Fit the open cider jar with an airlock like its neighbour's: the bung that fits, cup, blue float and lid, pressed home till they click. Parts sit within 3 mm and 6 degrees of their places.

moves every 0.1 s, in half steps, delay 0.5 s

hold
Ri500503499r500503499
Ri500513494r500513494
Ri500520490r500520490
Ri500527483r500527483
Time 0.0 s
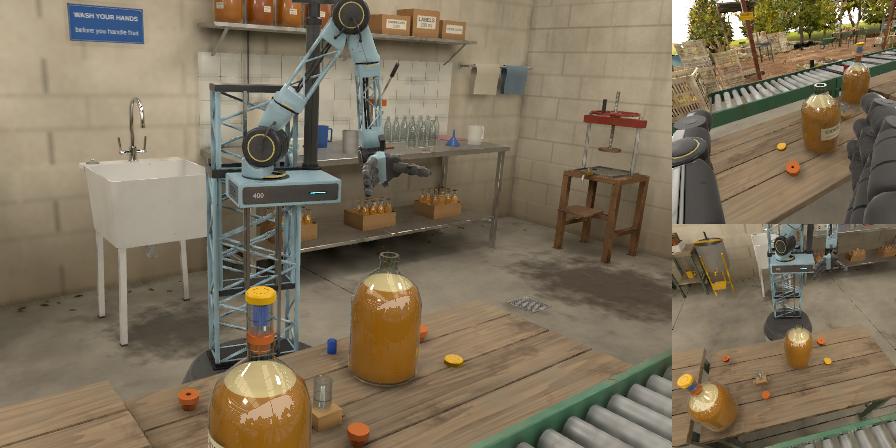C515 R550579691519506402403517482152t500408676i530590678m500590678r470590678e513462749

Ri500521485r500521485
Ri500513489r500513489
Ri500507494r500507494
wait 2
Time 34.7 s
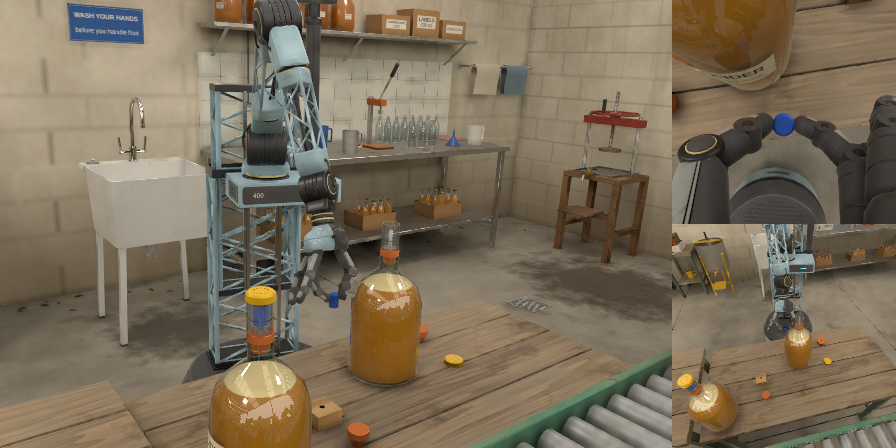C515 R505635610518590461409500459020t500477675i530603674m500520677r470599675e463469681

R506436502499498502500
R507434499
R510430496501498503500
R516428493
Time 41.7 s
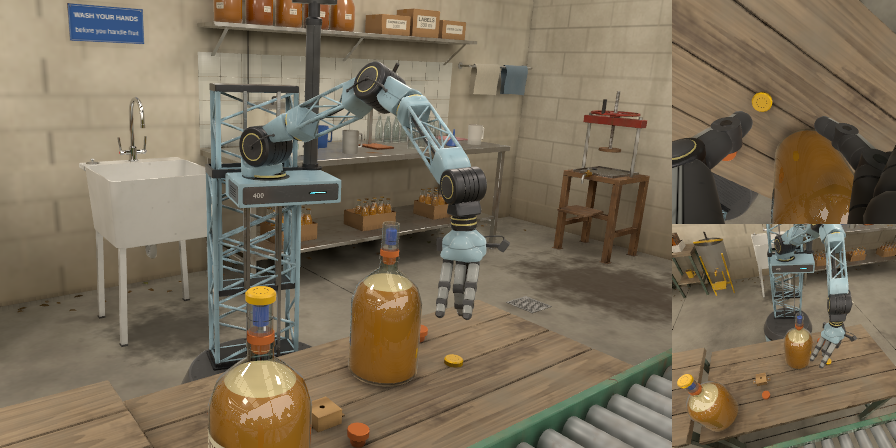C515 R584637586509599494459498409069t500452676i530625657m500545678r470623659e536518684

R499530513
R500512506
hold
hold
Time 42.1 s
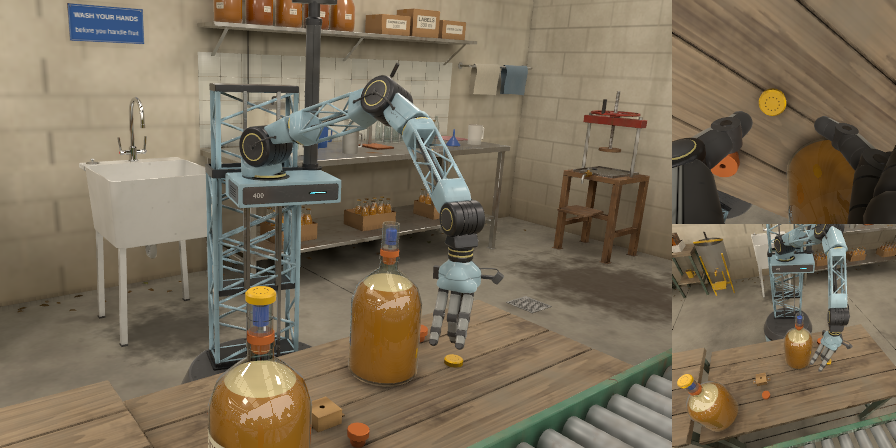C515 R583658594504600497460499408069t500452676i530625657m500545678r470623659e541527685

R500500500
R500508500t500504500m500497500r500502498
R502520501t500502500i500499501r500501499
R504532502t500505499i500495505m500492499r500499501
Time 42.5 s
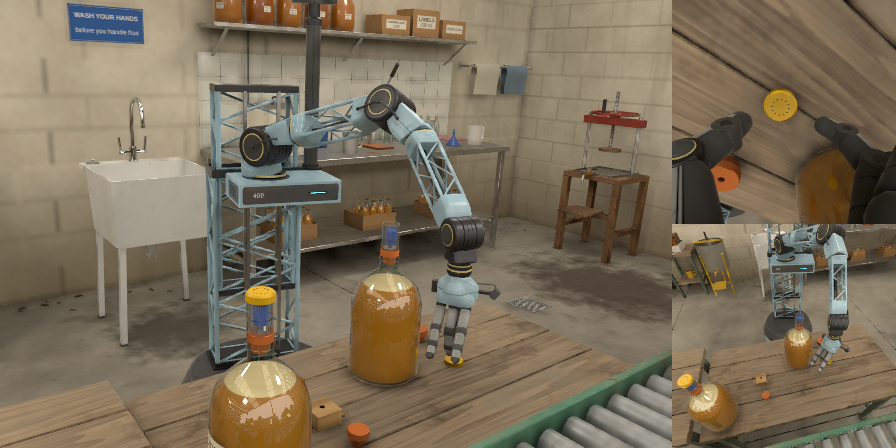C515 R583664596502600498460499408069t500452676i530625657m500545678r470623659e542529685

R506542502t500502500i500499500m500498500r500502498
R503542503t500503500i500500499m500497500
R499534502t500501500i500503497m500502500r500503497
R498520499m500501500r500504496
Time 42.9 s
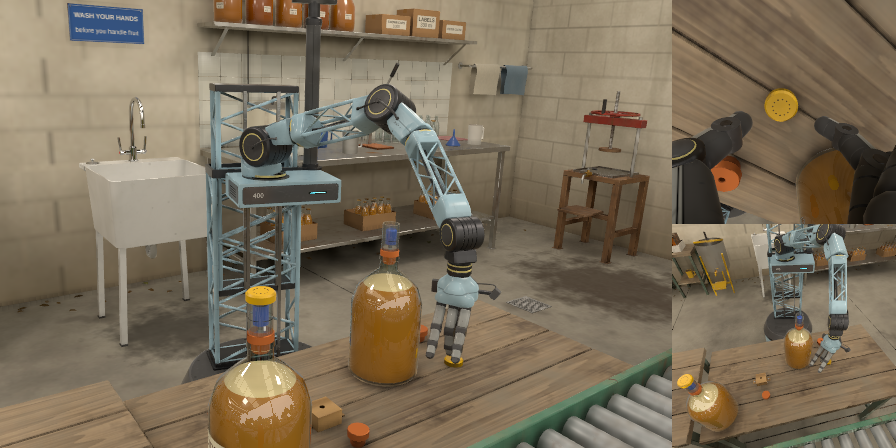C515 R583665596502600498460499408067t500454676i530625657m500544678r470623659e542531684

hold
R500502500
Rr500505496
Rm500501501
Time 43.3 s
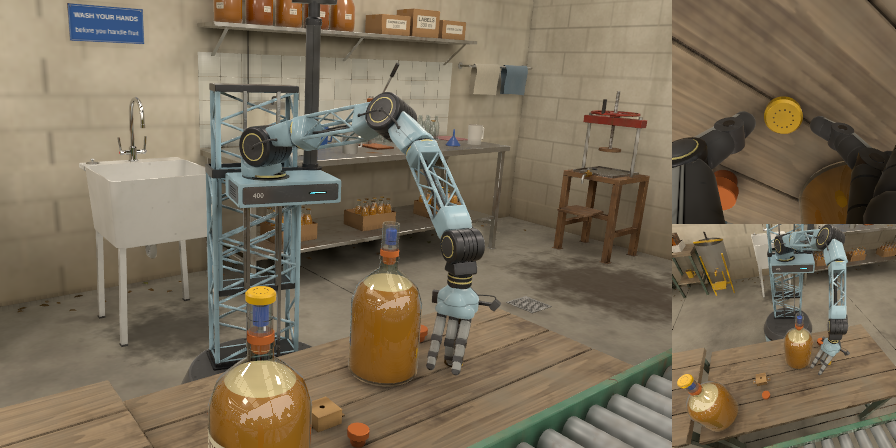C515 R584673597502600498460499408060t500457676i530623658m500540678r470621660e543537683

Rt500503501m500497501r500502498
Rt500505500m500496500
Rm500495500
Rt500505500m500495500
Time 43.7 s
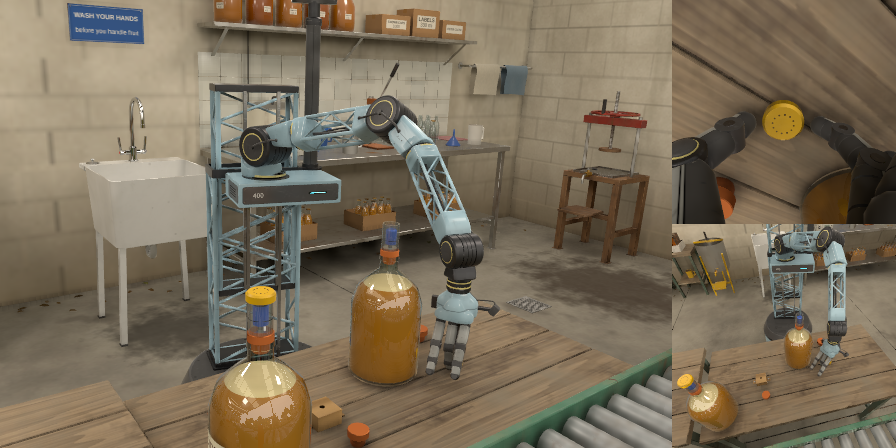C515 R584675597502600498460499408060t500457675i530625656m500540678r470623659e543537683

Rt500505500m500495500
Rt500505500m500495500
Rt500505500m500495500
Rt500505500m500495500
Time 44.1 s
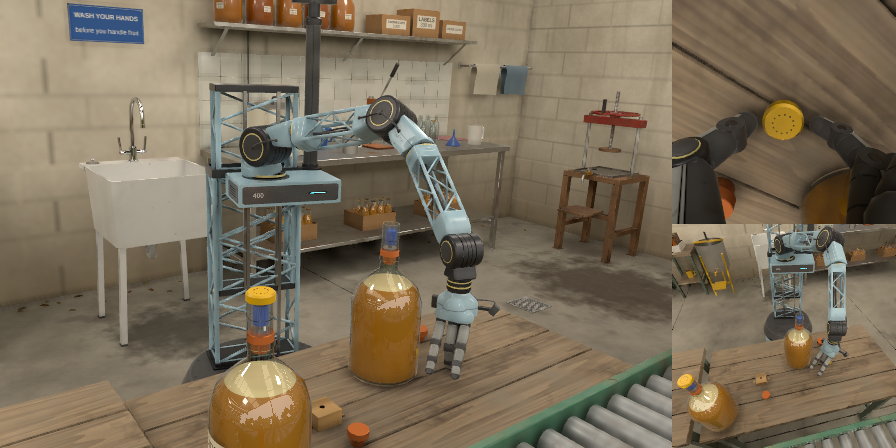C515 R584674597502600498460499408055t500459676i530625656m500538678r470625657e543537683

Rt500505500m500495500
Rt500501500m500499500
Rt500503499i500498502m500496499r500498501
Rt500505499i500494505m500493498r500493506
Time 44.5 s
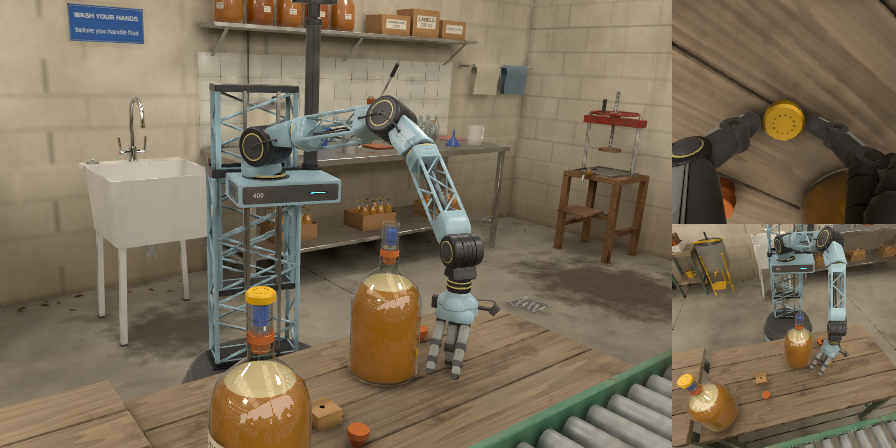C515 R584674597503600498460499408047t500463676i530625656m500533678r470625657e543537683

R500492500i500493506r500493506
R500470500i500492506m500493499r500492506
R501440503t500505499i500492506r500492506
R505414509498498499500i500492506r500492506
R509398515499496497500i500492505m500493498r500492505
R512392518501496498500i500492505r500492505e500434543
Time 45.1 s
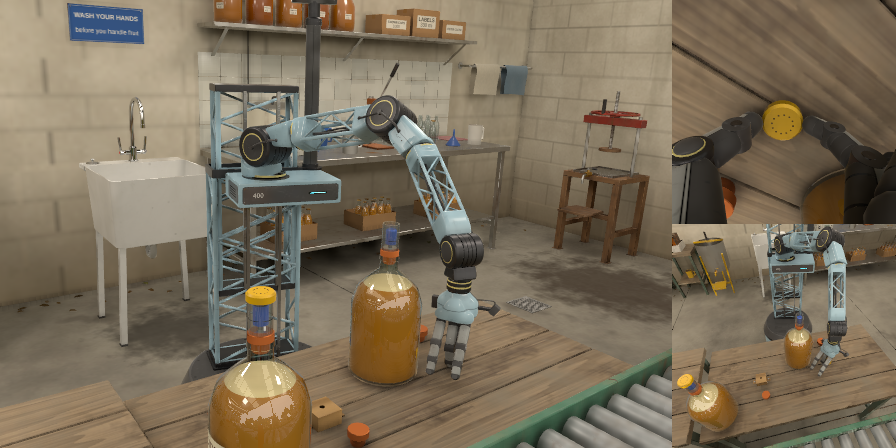C515 R584674597503600498460499408043t500464676i530621660m500530678r470621660e543537683

R512392518501496498500i500492505r500493504e502440544
R515392521i500493504r500493504e494438541
R515390521501496498500
R513390520501496498500
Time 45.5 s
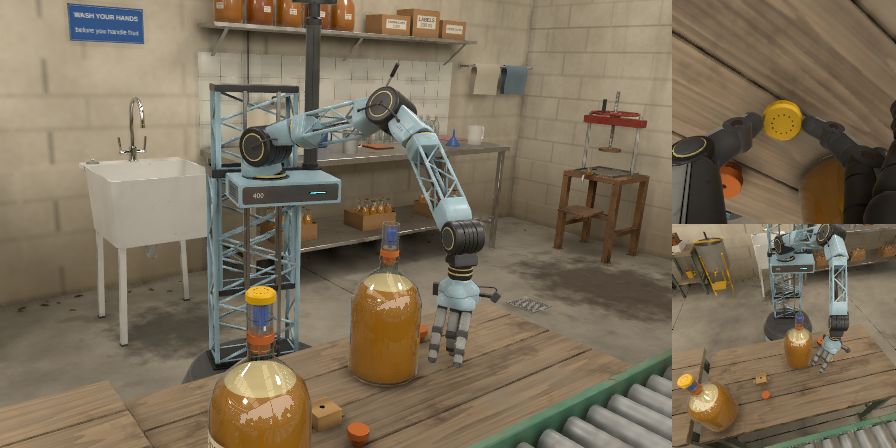C515 R585661598503600497461498408042t500465676i530612667m500530678r470611668e542525688

R514392519501496498500
R515392521501496498500
R511392520
R508390518500498500500
